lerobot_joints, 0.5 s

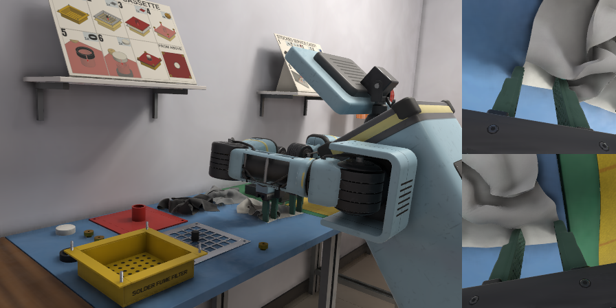R joints 127 40 -96 113 -90 86 -106, 472 -157 14, 1 -1 -100, 0 -100 1, 35. L joints 126 10 -95 92 92 -85 82, 487 -20 14, 0 -1 -100, 1 -100 1, 35. Torso joints 302. Base. Camera -237 998 410, 66 -74 -15, -74 -67 4
{"right_j1.pos": 126.6, "right_j2.pos": 39.6, "right_j3.pos": -96.0, "right_j4.pos": 113.5, "right_j5.pos": -90.2, "right_j6.pos": 85.5, "right_j7.pos": -106.2, "right_grip.pos": 32, "left_j1.pos": 125.9, "left_j2.pos": 10.0, "left_j3.pos": -95.2, "left_j4.pos": 91.9, "left_j5.pos": 91.9, "left_j6.pos": -84.6, "left_j7.pos": 82.1, "left_grip.pos": 32, "t1.pos": 302.3, "forward.pos": 0.0, "left.pos": 0.0, "turn_left.pos": 0.0}

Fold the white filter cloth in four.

{"right_j1.pos": 126.3, "right_j2.pos": 39.7, "right_j3.pos": -96.2, "right_j4.pos": 113.5, "right_j5.pos": -90.6, "right_j6.pos": 85.3, "right_j7.pos": -106.2, "right_grip.pos": 29, "left_j1.pos": 125.7, "left_j2.pos": 9.8, "left_j3.pos": -95.3, "left_j4.pos": 91.7, "left_j5.pos": 91.9, "left_j6.pos": -84.6, "left_j7.pos": 82.1, "left_grip.pos": 28, "t1.pos": 301.9, "forward.pos": -0.2, "left.pos": 0.2, "turn_left.pos": 0.0}
